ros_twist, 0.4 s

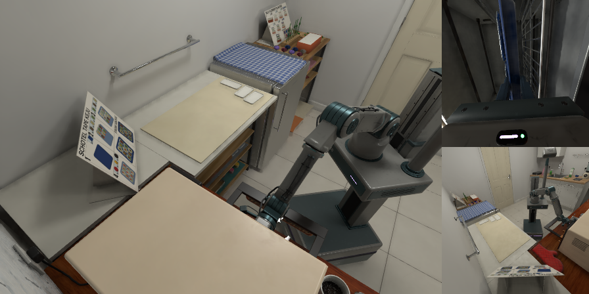R 748 418 133, 72 70 -1, -1 -1 -100, 21. Base. Camera 888 704 872, -15 -71 -69, -98 17 3

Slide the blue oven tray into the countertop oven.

twist: {linear: {x: -0.001, y: 0.000, z: -0.002}, angular: {x: 0.00, y: 0.00, z: 0.00}}
gripper: {position: 0.032}
cmd_vel: {linear: {x: 0.000, y: 0.000}, angular: {z: 0.000}}
